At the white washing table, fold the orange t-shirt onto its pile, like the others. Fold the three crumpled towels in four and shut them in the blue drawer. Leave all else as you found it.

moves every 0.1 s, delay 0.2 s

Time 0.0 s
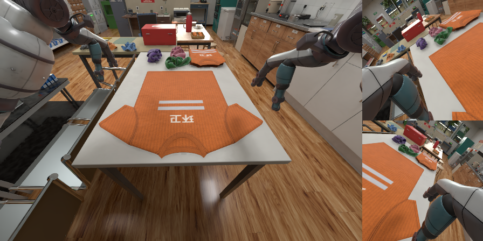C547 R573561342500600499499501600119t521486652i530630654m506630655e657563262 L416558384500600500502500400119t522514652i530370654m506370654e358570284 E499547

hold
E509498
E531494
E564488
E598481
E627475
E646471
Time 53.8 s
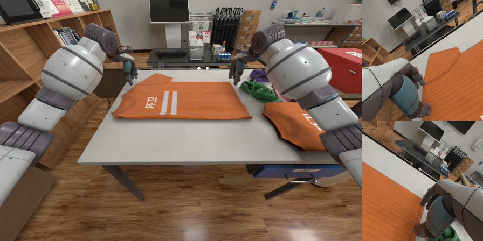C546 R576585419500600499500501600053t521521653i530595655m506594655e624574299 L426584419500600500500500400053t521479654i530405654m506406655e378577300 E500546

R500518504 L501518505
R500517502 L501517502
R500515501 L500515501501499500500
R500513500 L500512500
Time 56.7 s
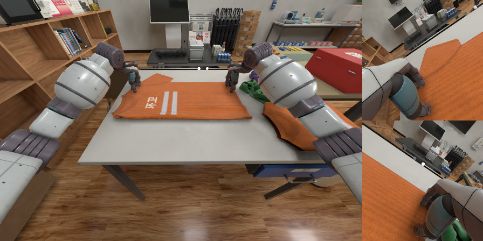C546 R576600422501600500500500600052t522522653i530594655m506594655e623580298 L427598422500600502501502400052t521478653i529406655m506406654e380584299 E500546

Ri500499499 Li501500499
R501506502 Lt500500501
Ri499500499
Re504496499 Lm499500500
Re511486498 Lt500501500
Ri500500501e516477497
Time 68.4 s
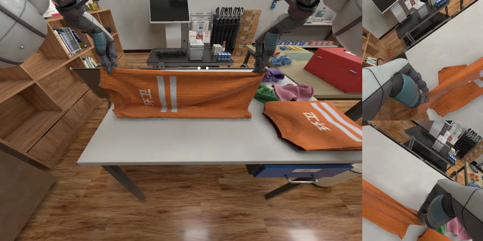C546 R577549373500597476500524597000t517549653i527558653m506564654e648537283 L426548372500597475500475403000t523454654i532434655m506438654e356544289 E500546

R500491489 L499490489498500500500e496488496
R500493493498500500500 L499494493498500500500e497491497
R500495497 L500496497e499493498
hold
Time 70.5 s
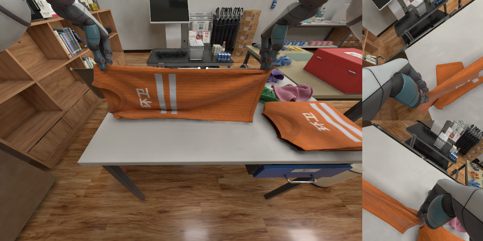C546 R577544367500596472500528596000t517549653i527558653m506564654e649534282 L426543366500596472500472404000t523454654i532434655m506438654e353536286 E500546

R500509515498500499500 L500509514498500500500
R500512518498500499500 L500511518498500500500
R500513520497500500500 L499512519498500500500
R499513520497499500500 L500513520497500500500
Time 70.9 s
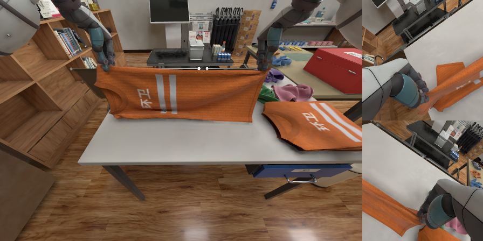C546 R577547371500595470500530595000t517549653i527558653m506564654e647535285 L426546371500595470500470405000t523454654i532434655m506438654e354537288 E500546

R500514520497499500500 L500514520497500500500
R500515519498500499500 L500515519498500500500
R500515519 L500516518499500500500
R500515519499500500500 L500515518499500500500
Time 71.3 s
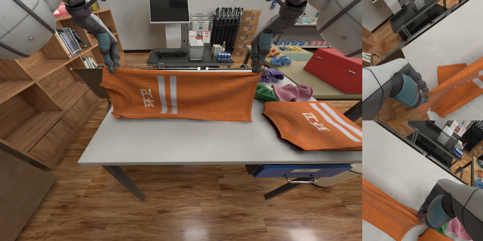C546 R577553379500594465499535594000t517549653i527558653m506564654e642536290 L426551379500594465500465406000t523454654i532434655m506438654e359538293 E500546

R500515518 L500515518499500500500e507503507
R501516518499500500500 L500516518499500500500e506501506
R500516518 L500516518499500500500
R500516518499500500500 L500516518499500500500
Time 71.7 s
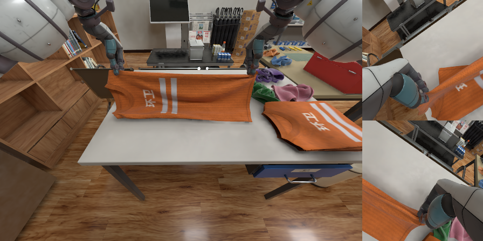C546 R577559386500593464499536593000t517549653i527558653m506564654e639538294 L426558386500593463500463407000t523454654i532434655m506438654e362540296 E500546

R500517517499500500500 L500517517499500500500
R500518517499500500500 L500517517499500500500
R500517517499500499500 L500517517
R500517517499500499500 L500517517499500500500
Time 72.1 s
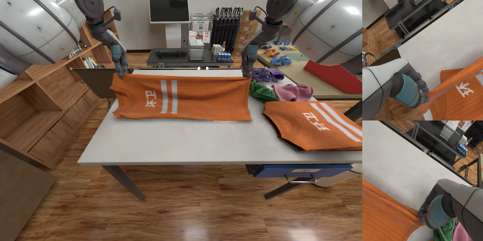C546 R577565394500592462500538592000t517549653i527558653m506564654e635540298 L426564393500592461500461408000t523454654i532435655m506438654e366541300 E500546

R500517518499500500500 L499518517499500500500
R501517518499500500500 L499518518
R500517517 L500517517499500500500
R500517516 L500517517
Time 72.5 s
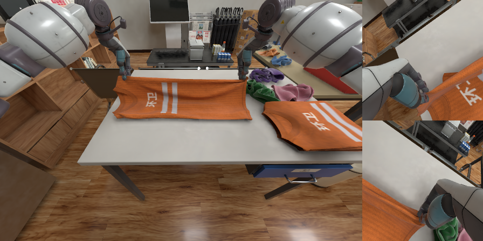C546 R577572401500591460500540591000t517549653i527558653m506564654e630542302 L426571400501591460500460409000t523454654i532435655m506438654e370544303 E500546

R500517516 L501517516
R500517516 L500517516
R500518516 L500517516
R500518517 L500518516
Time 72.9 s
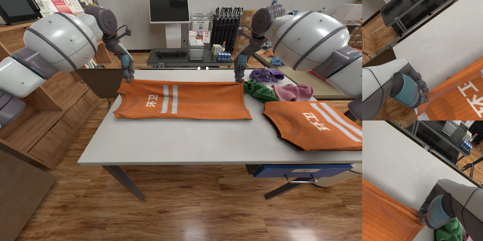C546 R577579407500591459500541591000t517549653i527558653m506564654e626544305 L426578407501591458500458409000t523454654i532435655m506438654e375546307 E500546

R500518517 L500519516e509502506
R500517517 L500518516
R500517516 L500517517
R501516517 L500516517
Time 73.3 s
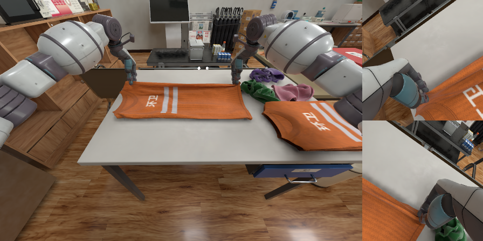C546 R577586414500591459500541591000t517549653i527558653m506564654e621546309 L426585413501591458500458409000t523454654i532435655m506438654e379548310 E500546

R500515518 L501515518
R500513517501500500500 L500513517502500501500
R500510515 L500511515
R501508511502500500500 L499508511
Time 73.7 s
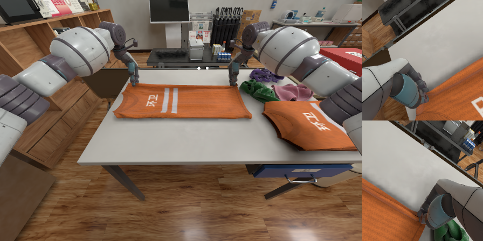C546 R577593421500591459500541591000t517549653i527558653m506564654e615548312 L426591420501591458500458409000t523454654i532435655m506438654e385549313 E500546

R500505508 L500505508502500500500
R500503504
hold
hold
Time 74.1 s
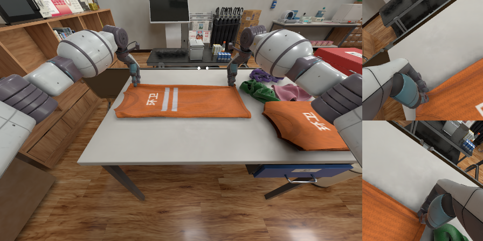C546 R577596425500592461500539592000t517549653i527558653m506564654e611548315 L426595425500592461500461408000t523454654i532435655m506438654e389549315 E500546

hold
hold
hold
hold
hold
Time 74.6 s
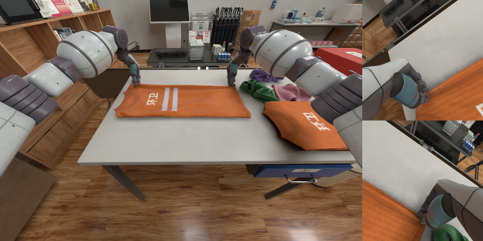C546 R577596426500592461500539592000t517549653i527558653m506564654e611548315 L426595425500592461501461408000t523454654i532435655m506438654e389550315 E500546

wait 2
L500500501
R500499501t507519493i501490496m500497498 L500499501t501477491i497511495m500503498
Rt505496499i501510501m500512500 Lt499498497i498493499m500488500
Rt505481501i501533503m500524501 Lt498519499i499477500m500474501
R500499500t505476502i501531502m500528501 L500499500t499525500i499472500m500468502
R500498500t502476501i501522500 Lt499526501i499476500m500477500
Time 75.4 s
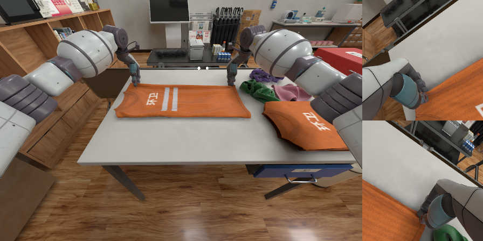C546 R577596426500592461500539592000t517548652i528561654m506569653e610548315 L426594425500592461501461408002t522453653i530431654m506432654e389550315 E500546

Ri501511499 L500499501500501500500t500512500i499490500m500490499
R500499500i501506499 L500499500i500498500
R500499501t500498500 L500499500
L500499500t500499500
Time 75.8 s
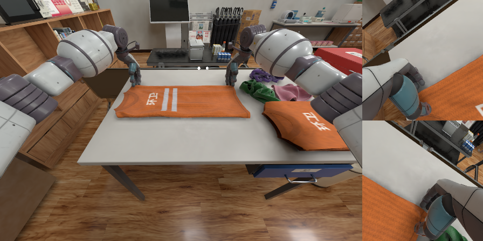C546 R577595426500592461500539592050t521523653i529591655m506594655e610548315 L426594425500592461500461408054t521479653i529405655m506405654e389549316 E500546

R500498500 L500499501
hold
L500499500
hold
